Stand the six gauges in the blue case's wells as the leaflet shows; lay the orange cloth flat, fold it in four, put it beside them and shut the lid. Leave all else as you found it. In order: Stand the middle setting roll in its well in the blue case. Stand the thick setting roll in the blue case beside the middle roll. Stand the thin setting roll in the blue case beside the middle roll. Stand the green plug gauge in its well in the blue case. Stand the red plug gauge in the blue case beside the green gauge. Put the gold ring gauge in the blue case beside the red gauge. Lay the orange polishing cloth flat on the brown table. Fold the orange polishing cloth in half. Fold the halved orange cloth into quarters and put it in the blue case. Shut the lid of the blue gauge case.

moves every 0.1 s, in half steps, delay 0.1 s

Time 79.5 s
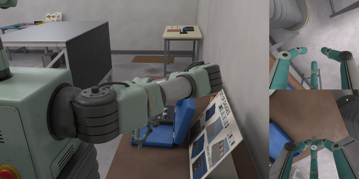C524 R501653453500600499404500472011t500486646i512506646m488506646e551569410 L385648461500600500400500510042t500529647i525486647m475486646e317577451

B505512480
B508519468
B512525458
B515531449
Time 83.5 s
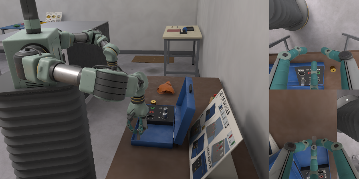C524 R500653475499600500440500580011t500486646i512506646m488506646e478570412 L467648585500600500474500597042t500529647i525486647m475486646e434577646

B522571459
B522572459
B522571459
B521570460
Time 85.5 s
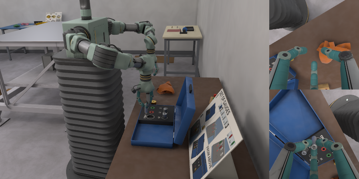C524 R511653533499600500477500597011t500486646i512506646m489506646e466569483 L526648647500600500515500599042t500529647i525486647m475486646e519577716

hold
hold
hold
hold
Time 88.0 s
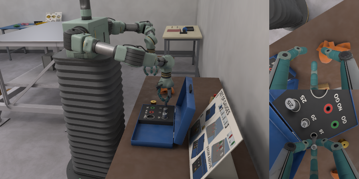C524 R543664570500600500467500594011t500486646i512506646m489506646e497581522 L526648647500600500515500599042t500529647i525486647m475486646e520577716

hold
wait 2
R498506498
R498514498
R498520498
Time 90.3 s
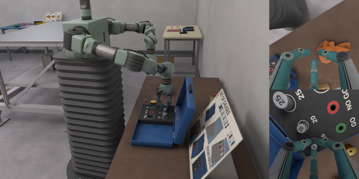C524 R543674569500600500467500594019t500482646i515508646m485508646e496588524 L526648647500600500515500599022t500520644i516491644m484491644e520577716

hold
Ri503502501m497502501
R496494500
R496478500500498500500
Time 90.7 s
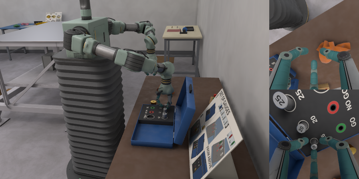C524 R543674569500600500467500594034t500475646i522512646m479512646e496588524 L526648647500600500515500599035t500526646i522487647m478487647e520577716

R496454498500496500500 L498496502
R494420495502492500500 L507492513
R487396489502488500500 L519486530500502500500
R465392470500478500500 L534480554
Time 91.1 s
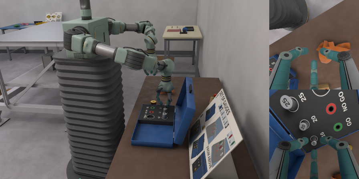C524 R543668569500600500465500594035t500474646i523512647m478512647e496583523 L526648648500600500515500599036t500526646i522487647m478487647e519576717

R443404450500466500500e471422429 L547474573500504500500
R425422432500458502500e457428417 L557468589
R418434423500454502500 L562466597500504498500
R416438421500454502500 L566462600500504498500
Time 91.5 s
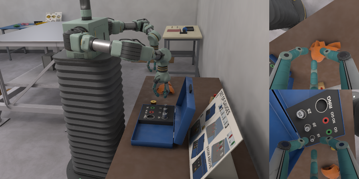C524 R535651562500600500449500586035t500474646i523513647m478512647e492570511 L533645659499600500517501599036t500526646i522487647m478487647e513573725

R416442421500454500500 L566466602500506498500
R418442423500454502500 L566466600
R418440423500452502500 L566466600502504500500
R418440423500452502500 L566466600502504500500
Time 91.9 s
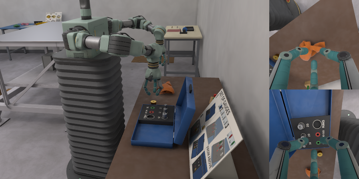C524 R521641549500600500427500569035t500474646i523513647m478513647e480560496 L545639677500600499520501598036t500526646i522487647m478487647e504568734

R418440423500454500500 L564466599502506500500
R419442425500456500500 L564464601
R423446431500458502500 L564464599500506498500
R438456443500464502500 L560466595
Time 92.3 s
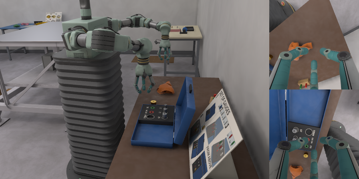C524 R507631535500600500411501546035t500474646i523513647m478513647e464551484 L557633695499600500522501597036t500526646i522487647m478487647e501566737

R452466459500474502500 L557470589502504498500
R472480477500484500500 L547476571502504500500
L535482552
L517488528
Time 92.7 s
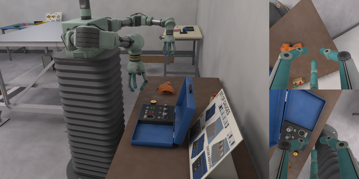C524 R498624527500600500404500529035t500474646i523513647m478513647e451547478 L568628711500600499525501597036t500526646i523487647m478487647e502564736

R498498498
hold
hold
hold
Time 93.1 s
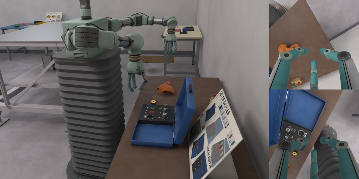C524 R498624527500600500404500528035t500474646i523513647m478513647e451547477 L570627714499600500525501597036t500526646i522487647m478487647e503564735

hold
L498496498
L498496496
hold
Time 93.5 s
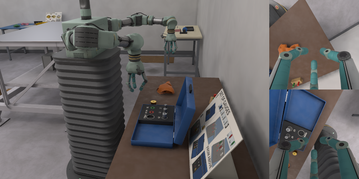C524 R498624527500600500404500528035t500474646i523513647m478513647e451547478 L570627714499600500525500597036t500526646i523487647m478487647e503564735

hold
hold
hold
B499502495
B498505485
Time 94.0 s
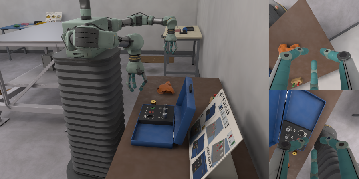C524 R498624527500600500404500529035t500474646i523513647m478513647e450547478 L571627714500600500526500597036t500526646i523487647m478487647e503564735

B497509473
B497512463
B496515453
B495518444
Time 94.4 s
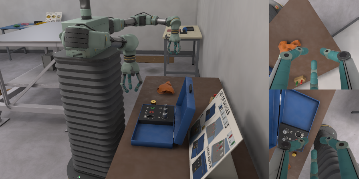C524 R490624525500600500407500536035t500474646i523513647m478513647e442547479 L578627705500600500533500594036t500526646i523487647m478487647e511564733

B494522436
B493524429
B493525424
B493526420
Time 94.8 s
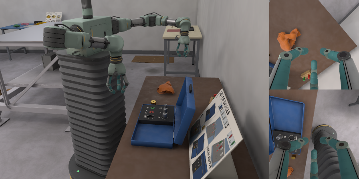C524 R473624522500600500415500553035t500474646i523513647m478513647e418547486 L593627683499600500551500586036t500526646i522487647m478487647e531564723

B493528418
B493528416
B493528417
B493527419
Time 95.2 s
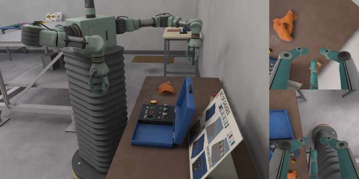C524 R450624524500600500430500572035t500474646i523513647m478513647e389547502 L605627652499600500570500572036t500526646i523487647m478487647e554564706

B493525424
B494523429
B494522435
B495519442
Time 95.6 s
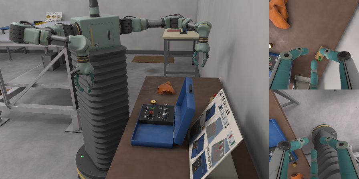C524 R431624531500600500447500585035t500474646i523513647m478513647e365547523 L610627622499600500583500555036t500526646i522487647m478487647e572564685

B495516452
B496512462
B497509472
B499506483
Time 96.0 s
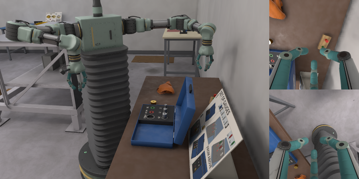C524 R420624537500600500459500591035t500474646i523513647m478513647e353547539 L609627604499600500590500544036t500526646i522487647m478487647e581564669

hold
hold
hold
hold
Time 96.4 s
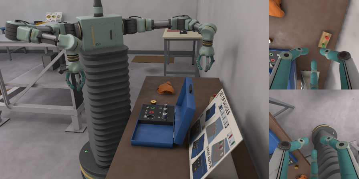C524 R419624537500600500461500592035t500474646i523513647m478513647e351547543 L609627601500600500591500542036t500526646i523487647m478487647e582564666

hold
hold
hold
hold
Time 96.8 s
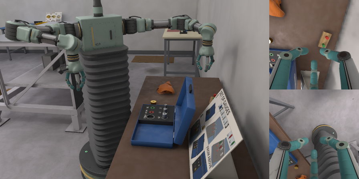C524 R419624537500600500461500592035t500474646i523513647m478513647e351547543 L609627601500600500591500542036t500526646i523487647m478487647e582564666

hold
R498504502 L496502502
R498514502e502518498 L496512502e501516492
R498530502e502534498 L498528502e501534492
R496548502e502550498 L498546502e501550492
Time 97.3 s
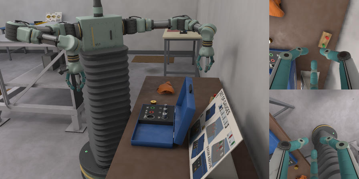C524 R419627538500600500461500592035t500474646i523513647m478513647e351550542 L609629601500600500591500542036t500526646i523487647m478487647e582566666

R498558502e504556496 L498556502e501556492
R498556502e504554496 L498554500e501552492
R498548502e504550498 L496548502e501548494
R498546502e502550500 L496546502e501550494
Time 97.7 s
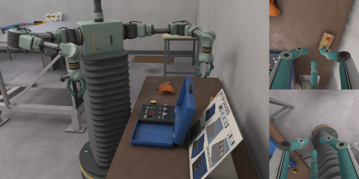C524 R419636537500600500461500592035t500474646i523513647m478513647e351557542 L609639601499600500591500542036t500526646i522487647m478487647e582573666

R498550502e502554500 L496548502e501554494
R498552502e502558498 L498550502e501558494
R498550502e502554498 L498548502e501556492
R498548500e502552498 L498548502e501552492
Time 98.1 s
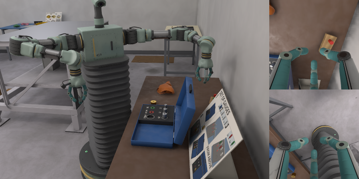C524 R419645538500600500461500592035t500474646i523513647m478513647e351566542 L609648601500600500591500542036t500526646i523487647m478487647e582582666

R496548502e502550498 L498546502e501550494
R498542502e502546498 L498540502e501546494
R498530502e502538500 L498528502e501540494
Le501528494
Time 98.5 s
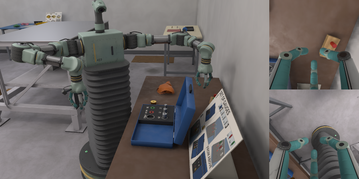C524 R419653538500600500461500592035t500474646i523513647m478513647e351575542 L609656601500600500591500542036t500526646i523487647m478487647e582591666

hold
hold
hold
hold
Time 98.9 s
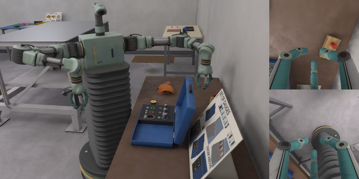C524 R419654538500600500461500592035t500474646i523513647m478513647e351578543 L609657601500600500591500542036t500526646i523487647m478487647e582594666

hold
L507500489
L519502476
L537504458
L550506445
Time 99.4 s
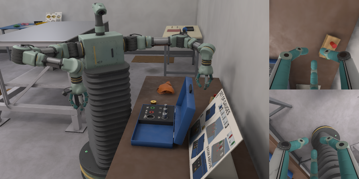C524 R419654538500600500461500592035t500474646i523513647m478513647e351578543 L611657599499600500591500542036t500526646i523487647m478487647e582594664

L557510438
L555514439
L537522456498502498500
L521526476
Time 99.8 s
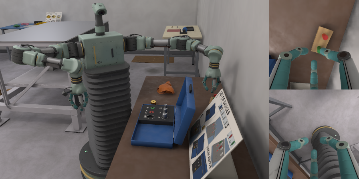C524 R419654537500600500461500592035t500474646i523513647m478513647e351578543 L620660589499600500591501542036t500526646i523487647m478487647e581595647

L507520495
hold
hold
hold
